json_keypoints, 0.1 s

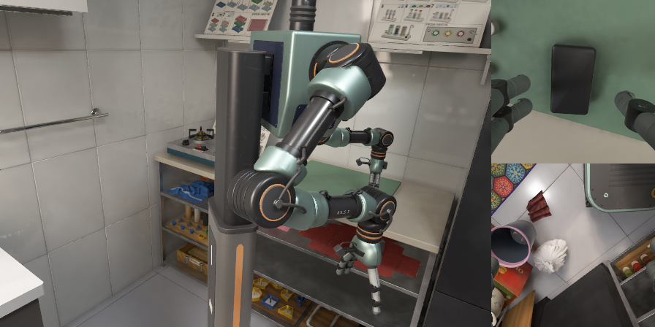R 153 -276 867, 0 0 -100, 0 100 0, 126, tips 0 -75 146, 12 74 147, -12 74 147. L 581 281 854, 0 0 -100, 56 83 0, 73, tips 0 46 146, 12 -44 146, -12 -44 147. Base. Camera -343 -873 1446, 27 90 -34, 96 -27 5
{"right": {"points": [152.2, -276.1, 987.3, 152.7, -349.2, 867.3, 152.9, -203.1, 867.3], "thumb": [0.0, -74.9, 145.6], "index": [11.5, 73.7, 146.7], "middle": [-11.5, 73.7, 146.7]}, "left": {"points": [581.1, 280.2, 974.4, 606.8, 319.0, 854.5, 555.2, 242.0, 854.3], "thumb": [0.0, 45.6, 145.5], "index": [11.5, -44.4, 146.5], "middle": [-11.5, -44.1, 146.8]}, "base": [0.0, 0.0, 0.000]}

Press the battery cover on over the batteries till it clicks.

{"right": {"points": [151.9, -276.0, 987.4, 152.4, -349.1, 867.5, 152.6, -203.0, 867.3], "index": [11.5, 73.6, 146.8], "middle": [-11.5, 73.6, 146.8]}, "left": {"points": [581.0, 280.0, 970.6, 607.4, 318.1, 850.5, 554.6, 241.6, 850.6], "thumb": [0.0, 45.9, 145.9], "index": [11.5, -44.7, 146.8], "middle": [-11.5, -45.0, 146.7]}, "base": [-0.1, 0.0, 0.000]}
